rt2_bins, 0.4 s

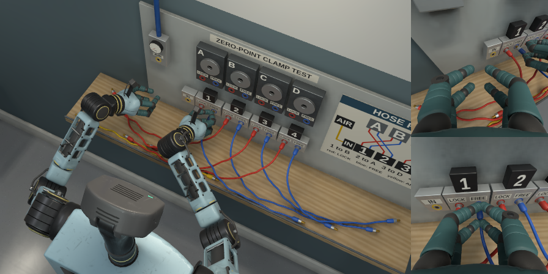R 632 69 144, 88 -9 -47, -10 -99 0, 0, tips 19 -2 130, 19 7 132, -19 6 132, -19 -6 132. L 595 255 175, 77 -37 -53, -43 -90 0, 17, tips 19 17 131, 19 -16 131, -19 -16 131, -19 17 131. Base. Camera -240 -322 1559, 48 22 -85, 44 -90 2

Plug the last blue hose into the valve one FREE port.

0 140 126 128 128 128 128 255 128 128 128 128 128 128 128 128 128 128 128 128 128 128 128 128 128 128 217 128 128 128 128 128 128 128 128 128 128 128 128 128 128 128
